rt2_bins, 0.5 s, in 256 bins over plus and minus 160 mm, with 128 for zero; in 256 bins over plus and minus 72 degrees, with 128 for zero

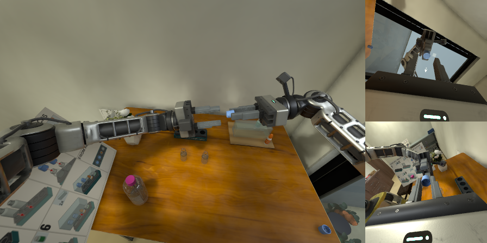R 461 -132 273, -1 98 -21, 97 -5 -25, 22. L 460 -80 261, 0 -98 21, 25 20 95, 40. Base. Camera 121 5 568, 71 4 -70, 6 -100 0

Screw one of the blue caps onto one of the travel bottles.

0 128 128 128 128 128 128 255 128 122 130 128 129 128 163 128 128 128
